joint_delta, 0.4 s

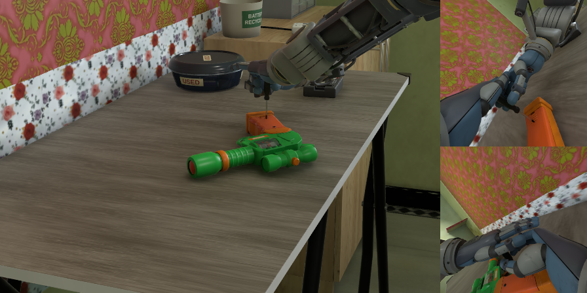R joints 42 73 42 68 59 57 -41, 850 -161 100, -8 99 -10, 100 8 0, 17, tips 13 25 104, 20 54 105, 6 54 105, -9 34 55. L joints 6 59 39 77 79 9 -123, 861 -163 72, 27 -32 -91, -59 69 -42, 25, tips 46 -87 62, 22 -120 81, 4 -129 86, -15 -121 82. Torso joints 398. Camera 664 1171 446, 19 -93 -33, -98 -20 -2

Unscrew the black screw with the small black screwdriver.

R500500500500500500500501t499499500i500501500m500500500r500500501 L502508505498502497490499t501500500i500500500m500500500r500500501
